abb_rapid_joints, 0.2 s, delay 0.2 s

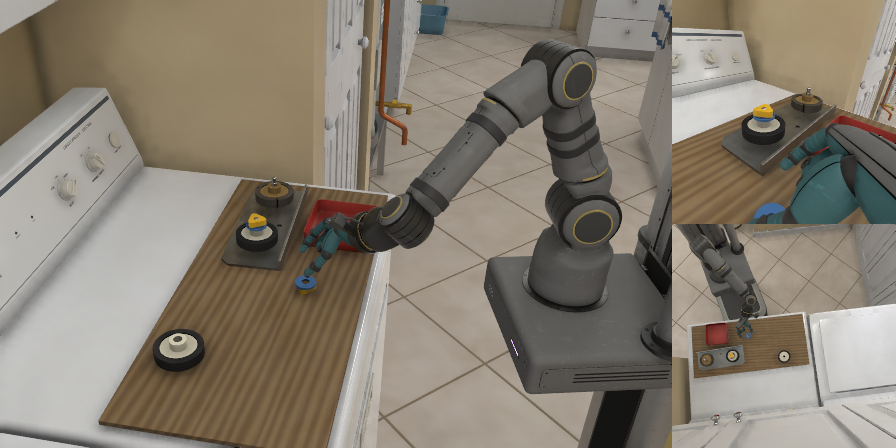R joints 2 14 25 119 103 -55 -7, 522 26 71, 65 3 -76, 7 -100 2, 35, tips 12 7 105, 13 72 106, 6 37 58. Torso joints 530. Camera 571 1026 782, -8 -84 -54, -100 8 2
MoveAbsJ [2.2,13.8,25.0,118.8,103.1,-55.3,-7.0], vmax, fine, tool0;
g_MoveTo 35.0;
Set_thumb [12.2,6.9,104.7];
Set_index [12.6,72.1,105.9];
Set_middle [5.6,36.8,57.8];
Set_torso [529.7];

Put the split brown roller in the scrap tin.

MoveAbsJ [7.2,9.4,22.0,115.0,110.9,-56.6,-16.5], vmax, fine, tool0;
g_MoveTo 40.9;
Set_thumb [12.3,2.6,104.5];
Set_index [12.7,75.9,105.7];
Set_middle [5.6,36.7,61.8];
